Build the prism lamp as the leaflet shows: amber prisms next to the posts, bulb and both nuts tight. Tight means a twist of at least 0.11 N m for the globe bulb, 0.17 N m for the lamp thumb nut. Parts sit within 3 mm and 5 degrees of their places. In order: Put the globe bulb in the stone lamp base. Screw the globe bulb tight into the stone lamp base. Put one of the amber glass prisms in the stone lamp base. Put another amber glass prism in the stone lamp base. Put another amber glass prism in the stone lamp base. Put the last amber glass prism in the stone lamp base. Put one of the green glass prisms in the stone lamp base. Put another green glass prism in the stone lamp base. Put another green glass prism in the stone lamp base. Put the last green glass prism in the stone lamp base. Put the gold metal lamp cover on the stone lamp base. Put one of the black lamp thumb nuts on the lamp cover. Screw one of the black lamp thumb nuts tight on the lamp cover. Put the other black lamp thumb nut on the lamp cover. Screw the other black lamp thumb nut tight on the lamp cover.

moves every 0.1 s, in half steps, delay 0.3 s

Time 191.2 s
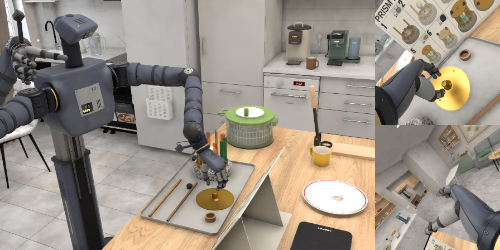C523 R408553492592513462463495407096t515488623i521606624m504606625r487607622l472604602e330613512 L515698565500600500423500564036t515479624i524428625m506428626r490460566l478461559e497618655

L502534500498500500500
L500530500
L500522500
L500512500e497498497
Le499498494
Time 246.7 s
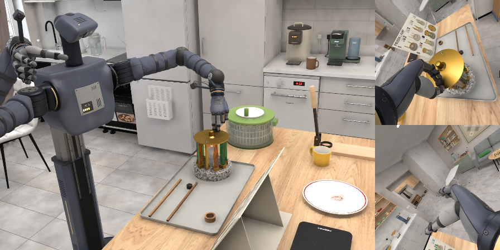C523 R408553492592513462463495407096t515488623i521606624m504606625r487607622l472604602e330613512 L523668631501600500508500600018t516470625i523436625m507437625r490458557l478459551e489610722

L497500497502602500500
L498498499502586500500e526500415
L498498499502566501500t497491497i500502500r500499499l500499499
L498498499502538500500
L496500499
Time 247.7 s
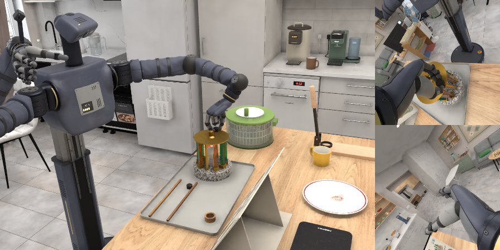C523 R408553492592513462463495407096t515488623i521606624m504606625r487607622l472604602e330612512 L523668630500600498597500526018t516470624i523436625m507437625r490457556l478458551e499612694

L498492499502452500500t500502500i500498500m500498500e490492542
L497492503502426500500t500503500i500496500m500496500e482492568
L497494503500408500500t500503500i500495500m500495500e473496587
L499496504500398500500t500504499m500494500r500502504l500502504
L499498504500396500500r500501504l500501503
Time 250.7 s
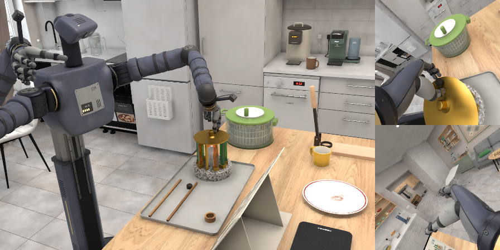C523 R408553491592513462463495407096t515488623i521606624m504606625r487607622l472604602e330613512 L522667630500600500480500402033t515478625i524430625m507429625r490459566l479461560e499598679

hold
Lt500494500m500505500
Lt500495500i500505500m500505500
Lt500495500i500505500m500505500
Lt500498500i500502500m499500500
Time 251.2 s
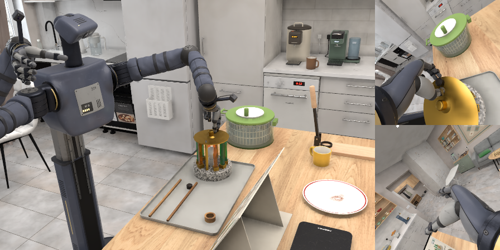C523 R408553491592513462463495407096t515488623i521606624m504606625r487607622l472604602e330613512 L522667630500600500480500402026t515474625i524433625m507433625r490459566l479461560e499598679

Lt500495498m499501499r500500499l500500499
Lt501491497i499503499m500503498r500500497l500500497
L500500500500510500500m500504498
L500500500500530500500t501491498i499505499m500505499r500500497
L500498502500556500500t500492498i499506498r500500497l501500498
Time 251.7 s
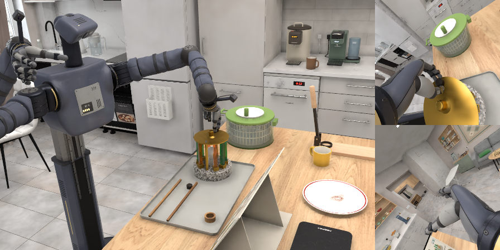C523 R408553491592513462463495407096t515488623i521606624m504606625r487607622l472604602e330613512 L522667630500600500480500402020t515470625i524435626m506435625r490459566l479461559e499598679

L500498502500580500500t500494498i499505498m500504499l501499498e495484545
L500500500500596500500t500495499i500504499m500503499r500500497l500499498
L500500500498602500500t500493498r500500497l500500498e488490575
L500498500498604500500t500492498l500500498
L500498500500604498500t500491498i499504499m500503499r499499498l500499498
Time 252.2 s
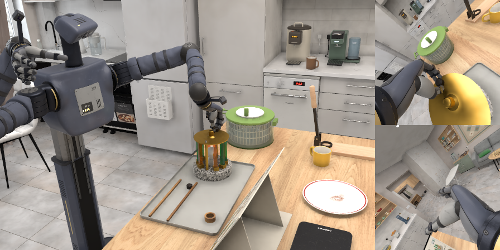C523 R408553491592513462463495407096t515488623i521606624m504606625r487607622l472604602e330613512 L522668630500600500437500422018t515470624i523436625m506437625r490459561l479460555e499597685

L500500498500602498500r499499498l500499498e475536603
L500500498500602500500
L500498500500602500500t500494499i500503499r500499498
L500498498500598500500r500499500
L500500498498590500500t501492498
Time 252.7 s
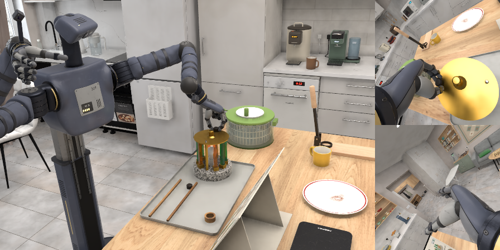C523 R408553492592513462463495407096t515488623i521606624m504606625r487607622l472604602e330613512 L522668630500600500400500506018t515470624i523436625m506436625r490459558l479459552e494599708

L500498498498582499500i499504499r500499500e477512539
L500498498498576499500t501490497r500499499
L500500498500574500500l500499499
L500498498500574500500t501491498
L499498496500574500500e510514489
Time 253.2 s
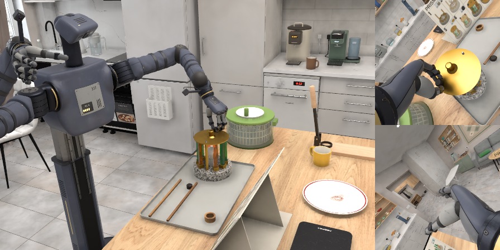C523 R408553492592513462463495407096t515488623i521606624m504606625r487607622l472604602e330613512 L522668631500600500437500578018t515470625i524437625m506437625r490458557l479459552e486606726

L499498496500576500500
L500500498500586500500e524520465
L498500499500594500500
L498500499500600500500
L497500497500604500500
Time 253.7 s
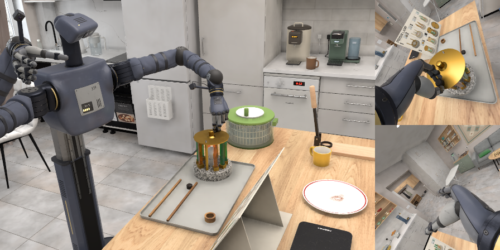C523 R408553492592513462463495407096t515488623i521606624m504606625r487607622l472604602e330613512 L522668631500600500501500600018t515470625i523437625m506437625r490457556l478458551e487609724

L497500497500606502500e536498406
L498498499502602501500
L498498499502584500500t498491497r500500499
L496500499502562500500
L496498499502534500500
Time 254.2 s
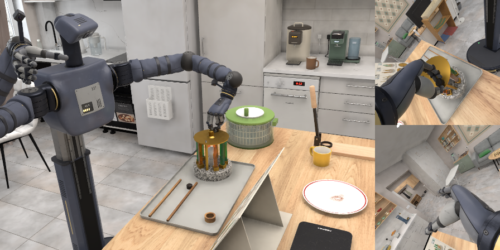C523 R408553492592513462463495407096t515488623i521606624m504606625r487607622l472604602e330613512 L523668630500600499580501560018t516470625i524437625m506437625r490457556l478458551e496611706

hold
hold
hold
L496498501t498493498i500503499m500501499
L496498501504494501500t500498500i500501500m500501500
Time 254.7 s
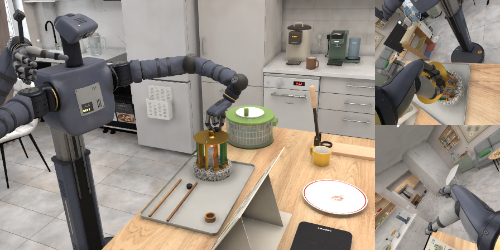C523 R408553492592513462463495407096t515488623i521606624m504606625r487607622l472604602e330613512 L523668630500600498596500526018t516470624i524437625m506437625r490457556l478458551e499612694

L496494501504476501500t500501500i500499500m500499500
L496492501502454500500t500502500i500497500m500498500e490490542
L497492503500430500500t500502500i500496500m500496500
L497492503500414500500t500503499i500495500m500494500r500500501
L499496502500406500500t500504499i500495500m500494500r500501502l500501501
L499500502500404500500r500502506l501502505e465498583
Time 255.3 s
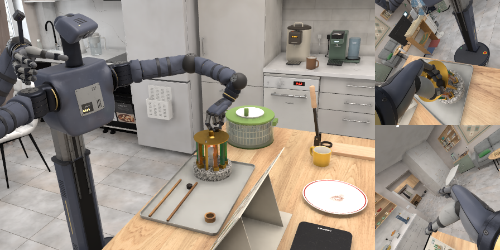C523 R408553491592513462463495407096t515488623i521606624m504606625r487607622l472604602e330613512 L522667630500600500590500543022t515473625i524436625m506437625r490457556l478458551e499611698

L499500502500402500500t500502500r500501504l500502504
L498500500500404498500r500501503l501502506
L498502499500412498500r500502503
L500500498498420499500r500502504l501501504
L501504498498428500500
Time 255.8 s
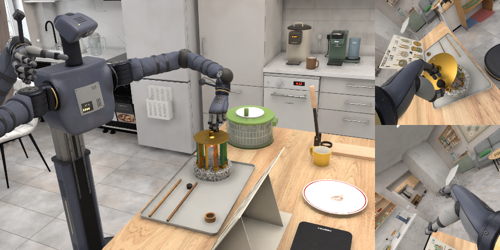C523 R408553492592513462463495407096t515488623i521606624m504606625r487607622l472604602e330612512 L522666630500600501528500596033t515478624i524429625m506430625r490459560l479460555e491610719

L500508500498436500500r500500502
L500508500500456500500r500499501
L500506500500480500500r500499501
hold
hold
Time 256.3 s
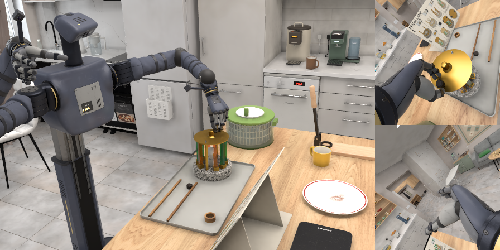C523 R408553492592513462463495407096t515488623i521606624m504606625r487607622l472604602e330612512 L522667630500600500458500591033t515478624i524429625m506429625r490461565l479461559e486611727

hold
Lt500496500i500505500m500504500
hold
Lt500496500i500505500m500504500
Lt500496500i500505500m500504500
Li500505500m500504500
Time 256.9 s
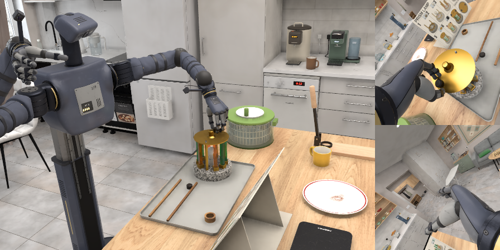C523 R408553492592513462463495407096t515488623i521606624m504606625r487607622l472604602e330612512 L522668630500600500451500587032t515477624i524430625m506430625r490460566l479461560e485611727

Lt500496500i500505500m500504500
Lt500501500i500505500m500505500
Li500505500m501500500
Lt501488497i499505498m500505498r500500499l500499499
Lt502474492i498510496m500510495r500500497l500500498
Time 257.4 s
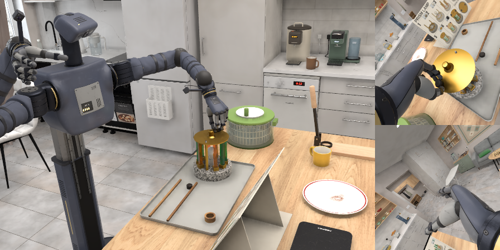C523 R408553492592513462463495407096t515488623i521606624m504606625r487607622l472604602e330612512 L522668630500600500451500587020t515472624i524438626m506436625r490460566l479461560e486611727

Lt503470489i497512495m499513494l501500497
Lt502477492i498510496m499510495r500500497l501500497
L500498500t502477492i498511496m499512495r500500497
Lr500500497l500500497
Lr500500497
hold
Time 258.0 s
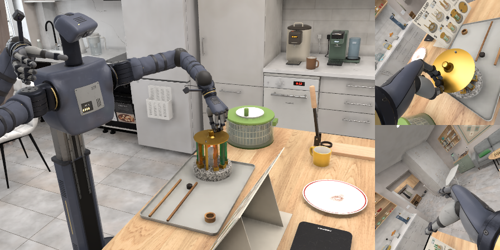C523 R408553492592513462463495407096t515488623i521606624m504606625r487607622l472604602e330612512 L522668630500600500451500587016t516470624i524440625m506437625r490460563l479461557e486611727

L500498500500498500500r500499497l500499498
hold
hold
hold
Lr499499499l500499499
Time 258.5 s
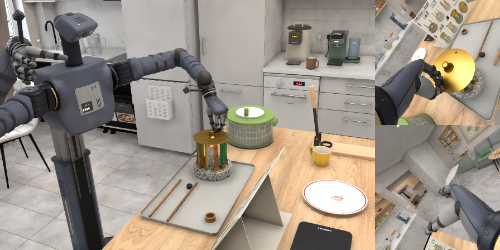C523 R408553492592513462463495407096t515488623i521606624m504606625r487607622l472604602e330612512 L522668630500600500450500587016t515470624i524441625m505438625r491460559l479461553e485611727

hold
hold
Lr500498499l500499499
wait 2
L500496500500512500500e500494498
L500496500500524500500
L500498500500528500500
L500498500500528500500t501473490i497513495m500513495
L500498500500528500500
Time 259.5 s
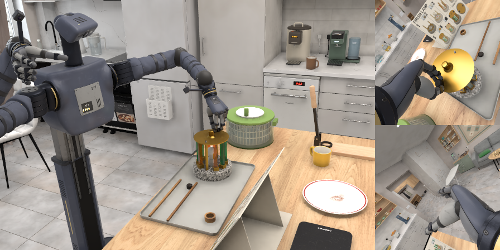C523 R408553492592513462463495407096t515488623i521606624m504606625r487607622l472604602e330612512 L522667630500600500455500589016t516470624i524440625m505438625r490457556l478458551e486610727

L500498500500528500500
L500498500500528500500t501472489i497514495m500513494
L500498500500528500500
L500498500500528500500t501470488i498515494m500514493
L500498500500528500500t501468486i498517493m500515492
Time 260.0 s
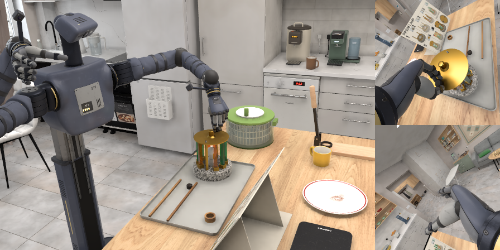C523 R408553492592513462463495407096t515488623i521606624m504606625r487607622l472604602e330612512 L522668630500600500480500598015t517470624i524440625m505438625r490457556l478458551e486611726

L500498500500528500500
L500498500500528500500e508492483
L500498500500518500500t500468486
hold
hold
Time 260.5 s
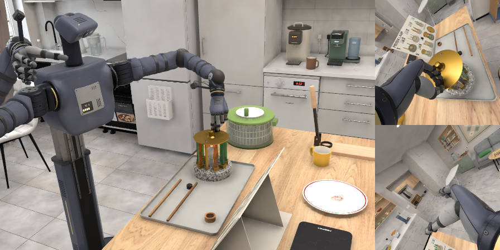C523 R408553492592513462463495407096t515488623i521606624m504606625r487607622l472604602e330612512 L522668630500600500505500600014t517469624i525441625m505439625r490457556l478458551e488611723

hold
L500498498500508500500
L500496498500516500500
L500498500500518500500
L500498500500518500500
hold
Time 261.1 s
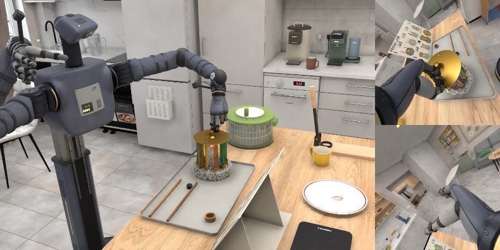C523 R408553492592513462463495407096t515488623i521606624m504606625r487607622l472604602e331613512 L522668630500600500513500599014t517469624i525441625m505439625r490457556l478458551e489610722

hold
hold
L500498498500508500500
L501498498500516500500t499468486m501515493
L501498498500520500500
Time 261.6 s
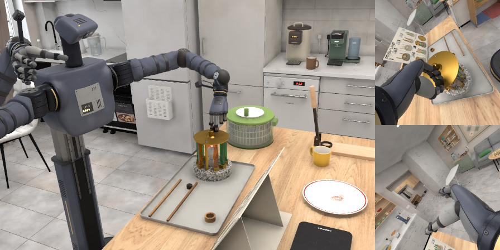C523 R408553492592513462463495407096t515488623i521606624m504606625r487607622l472604602e330613512 L522668630500600500524500597014t517469624i525441625m504439625r490457556l478458551e490610720

L500498498500518500500
L500498498500512500500
hold
hold
L500498498500508500500
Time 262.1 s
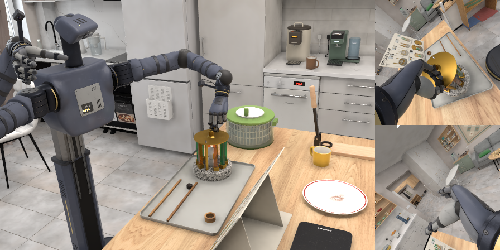C523 R408553492592513462463495407096t515488623i521606624m504606625r487607622l472604602e330613512 L522668630500600500537500593015t517470624i525441625m506438625r490457556l478458551e492610717

L500498498500516500500
L500498498500520500500
L500498498500518500500
L500498498500512500500
hold
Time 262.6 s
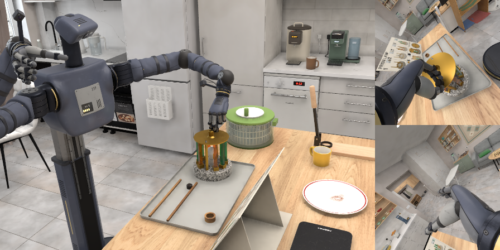C523 R408553492592513462463495407096t515488623i521606624m504606625r487607622l472604602e330613512 L522668630500600500542500591015t517470624i525441625m506438625r490457556l478458551e492611716

hold
L500498498500508500500
L500498498500516500500t498468486
L500498498500520500500
L500498498500518500500
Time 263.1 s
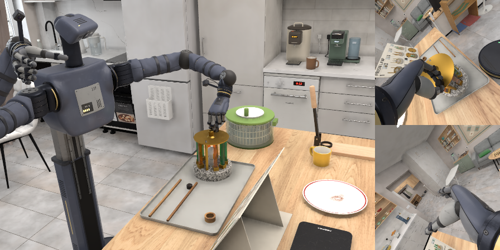C523 R408553492592513462463495407096t515488623i521606624m504606625r487607622l472604602e330613512 L522668630500600500550500587015t517470624i525441625m506438625r490457556l478458551e493611714

L500498498500512500500
hold
hold
L500498498500508500500
L500498498500516500500
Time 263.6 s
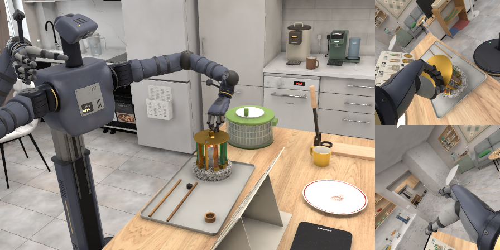C523 R408553492592513462463495407096t515488623i521606624m504606625r487607622l472604602e330613512 L522668631500600500561500579015t517470624i525441625m506438625r490457556l478458551e495611711

L500498498500520500500
L500498498500518500500e509494479
L500498498500512500500
hold
Lt496468486m500514493
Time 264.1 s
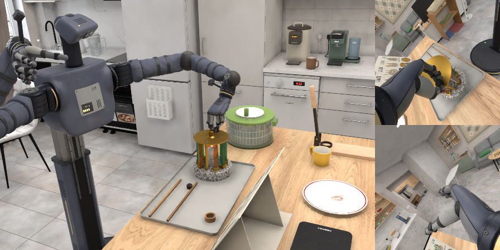C523 R408553492592513462463495407096t515488623i521606624m504606625r487607622l472604602e330613512 L522668631500600499568501573015t517470624i525441625m506438625r490457556l478458551e495611708

hold
L500498498502504500500
L500498498502510500500
L500498498500516500500
L500498498500518500500
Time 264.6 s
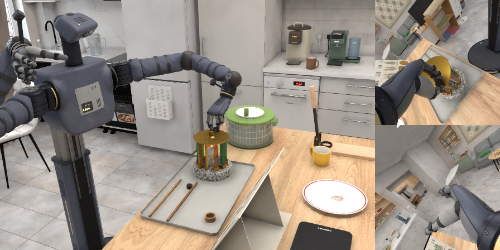C523 R408553492592513462463495407096t515488623i521606624m504606625r487607622l472604602e330612512 L522667630500600499571501570015t517470624i525441625m507438625r490457556l478458551e496611707

L500498498500518500500
L500498498500512500500
L499498496500506500500
hold
hold
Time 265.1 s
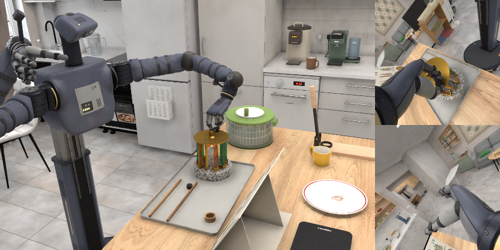C523 R408553492592513462463495407096t515488623i521606624m504606625r487607622l472604602e330612512 L522667631500600500579500561015t517470624i525441625m507438625r490457556l478458551e497611704

L499498496500510500500
L501498496500518500500
L501498496500520500500
L499498496500518500500t494468486
L499498496500512500500
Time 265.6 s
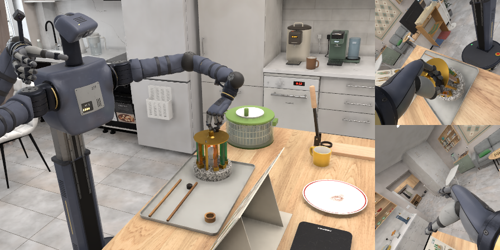C523 R408553492592513462463495407096t515488623i521606624m504606625r487607622l472604602e330612512 L522667631500600500583500556015t518470624i525441625m507438625r490457556l478458551e497611703

L499498496500506500500
hold
hold
Lt497476491i497512495m499510495
Lt497491498i499504499m500504499
Lt500501500i500499500m500499500
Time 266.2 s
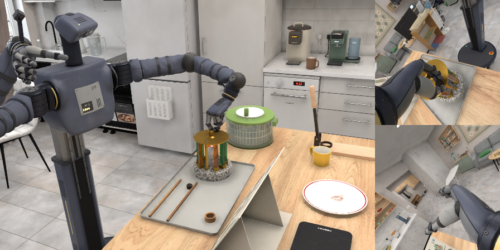C523 R408553492592513462463495407096t515488623i521606624m504606625r487607622l472604602e330612512 L522667630500600500588500548015t519470624i525441625m507439625r490457556l478458551e498611700

L500498498t499502500i500498500m500498500
Lt498503500i500497500m500496500
Lt498503500i500496500m500495500
Lt496507499i499490499m500492500r500502504l500502504
Lt495506499i499492500m500494500l500501503
Lt497503500i499494500r500502507l501502506
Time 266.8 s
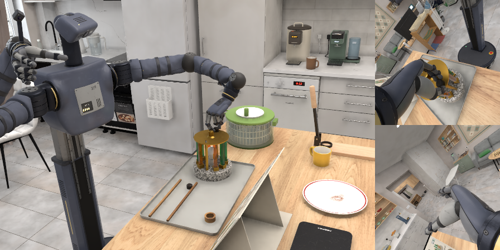C523 R408553492592513462463495407096t515488623i521606624m504606625r487607622l472604602e330612512 L522667630500600499588500547023t519474625i525437625m507435625r490457556l478458551e498611699

Lt498500500
L500496500r500500504l500500503
L500482500t500499500r500500502l500500502
L497462495500496500500r500500502l500500502e497478503
L481448474500482500500r500500502e494472510
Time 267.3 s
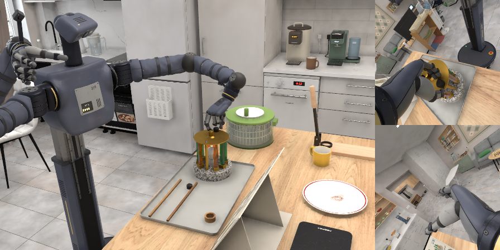C523 R408553492592513462463495407096t515488623i521606624m504606625r487607622l472604602e330612512 L522667630500600500588500547035t515479624i524429625m507429625r490459563l479461557e498611699

L465446451500466500500
L450460434500456500500
L447480429500454500500
L463492452500470500500
hold
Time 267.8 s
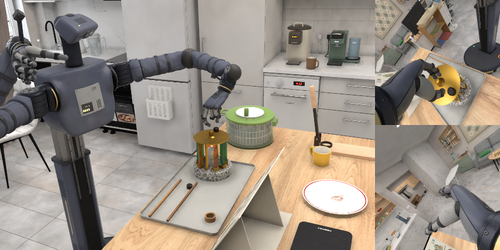C523 R408553492592513462463495407096t515488623i521606624m504606625r487607622l472604602e330613512 L517656623500600500579500562034t515478624i524429625m507429625r490459566l478461559e498607701

hold
hold
hold
hold
L500502498
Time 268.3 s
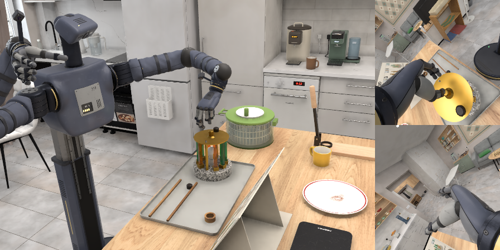C523 R408553491592513462463495407096t515488623i521606624m504606625r487607622l472604602e330613512 L511655615500600500567500574034t515478624i524429625m507429625r490459566l478461559e497605701

hold
L500502500
hold
hold
hold
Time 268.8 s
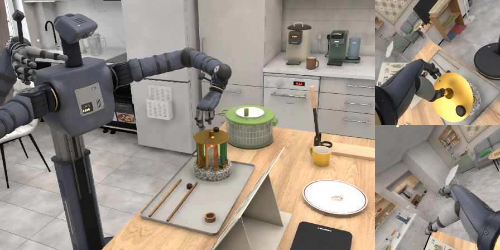C523 R408553491592513462463495407096t515488623i521606624m504606625r487607622l472604602e330613512 L511655615500600500567500574034t515478624i524429625m507429625r490459566l478461559e497606701

L475500465500480500500t500492500i500508500m500508500
L449502430500458500500t500489500i500512500m500512500e501484489
L438510417500446500500t500489500i499512500m500511500e502476483
L441522420500442500500t500496499i499502499m499502499e502476477
L450544432498440500500t501487496i499506498m499506498r500500498l501500499e503480470
L462564446498440499500t500499500i500501500m499500500r500501500l501500500
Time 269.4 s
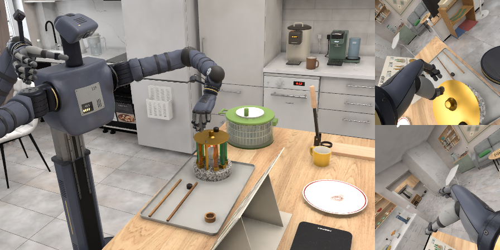C523 R408553492592513462463495407096t515488623i521606624m504606625r487607622l472604602e330613512 L505656606500600500551500586018t515470624i524437626m507437625r490459566l478461559e497604700

L472582462498444499500t501491498i499506499m500506499r500500499l500500499
L479590474498448500500t501484494i498510497m500509496r500500497l500500498e509516461
L483598482498450500500t499503501i500499501m500499501r500500501l500500501e511542462
L485602483498450500500t500497500i500502500m500501500r499500500l501500500
L488596486498452500500t499509504i501496502m500495503r500500502l500500502
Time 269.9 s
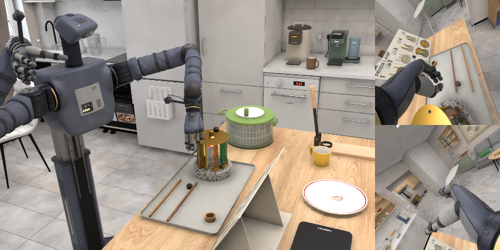C523 R408553492592513462463495407096t515488623i521606624m504606625r487607622l472604602e330613512 L494671591500600501501499600002t516461622i523444624m506443624r490460565l479461558e498599692

L490586486498456499500r500500501
L495566489498466499500i501496501
L496544493500478498500t500503500r500500501
L498522499500488498500
L498508500
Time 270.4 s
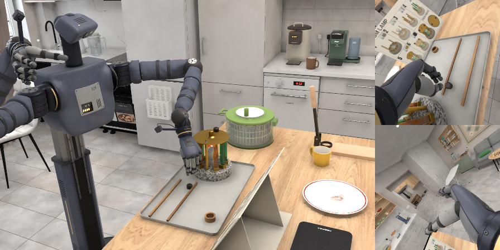C523 R408553491592513462463495407096t515488623i521606624m504606625r487607622l472604602e330613512 L491697586500600500458500591007t515464625i523442626m506442625r490460566l478461559e501617681

hold
hold
hold
L500520502e500502492
L500536502502500501500e499512488
L500536502
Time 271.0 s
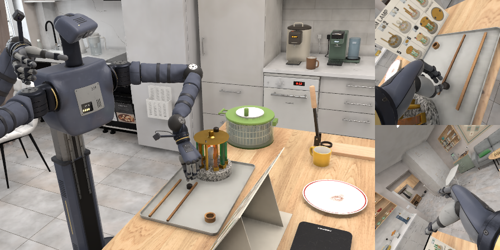C523 R408553492592513462463495407096t515488623i521606624m504606625r487607622l472604602e330613512 L490700586500600499453501588008t515465624i524441626m506442625r490460566l478461560e501620679

L500526500
L500514500
hold
Lm501498501
Lm501497501
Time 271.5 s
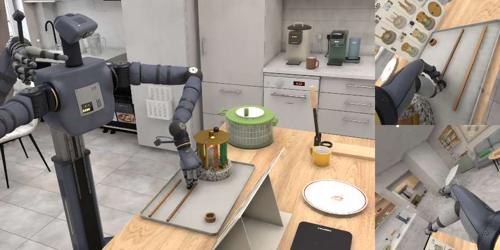C523 R408553492592513462463495407096t515488623i521606624m504606625r487607622l472604602e330613512 L491707586500600500453500588008t515465624i524441626m506443624r490460566l478461560e500623678

Lm501497502
hold
L497504503m500496503
L490504511
L482506519
L479506524
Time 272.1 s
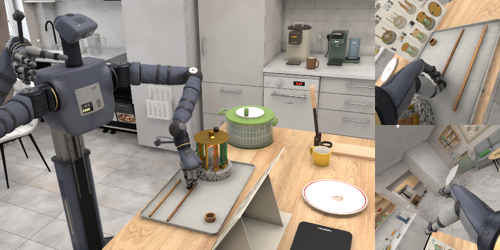C523 R408553492592513462463495407096t515488623i521606624m504606625r487607622l472604602e330613512 L491707586500600500453500588008t515465624i524441626m507443624r490460566l478461560e500623678

L481508523
L488508517500500502500
L494506510
L497500505m500501500
L499490502m500502500
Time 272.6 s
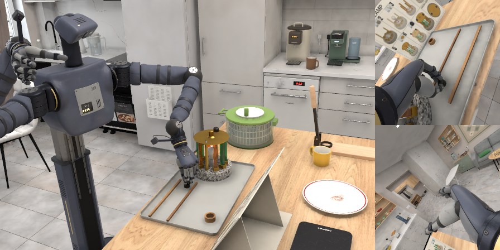C523 R408553492592513462463495407096t515488623i521606624m504606625r487607622l472604602e330613512 L487706590501600500453501588010t515465624i524441626m506439626r490460566l478461560e500624681

L499484502
L500482500m500502499
hold
L500496500
hold
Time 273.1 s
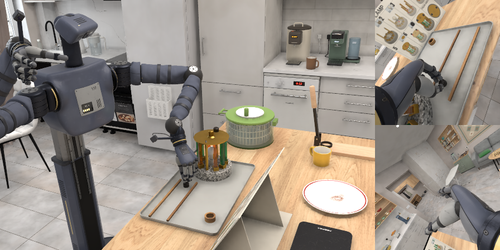C523 R408553491592513462463495407096t515488623i521606624m504606625r487607622l472604602e330613512 L486704591500600500453500588009t515465624i524441626m506441626r490460566l478461560e500623682

hold
L500498500500508500500t500509500i500491500m500491500
L500494498500516500500t500513500i500487500m500487500e501480498
L501490498500522500500t500511500i500489500
L501490496500524500500
L501492498500520500500
